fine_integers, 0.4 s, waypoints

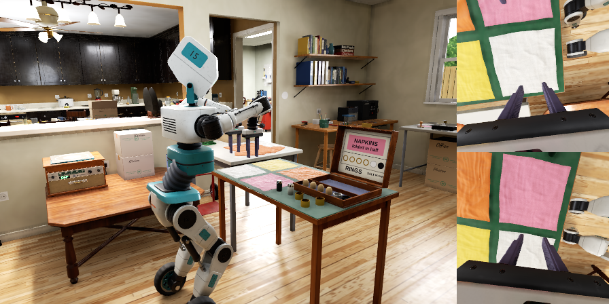R 483 27 145, -1 0 -100, -100 3 1, 50. L 488 232 139, 0 0 -100, -100 2 0, 50. Base. Camera -656 -1470 578, 53 82 -21, 84 -54 -2
48293,2676,14515,21842,-22478,-14,5011,48762,23196,13854,21953,-22471,-67,4951,0,0,0

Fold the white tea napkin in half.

50532,8354,4574,21800,-22643,-3,5011,51223,27326,4466,21750,-22651,69,4951,-19,-4,2
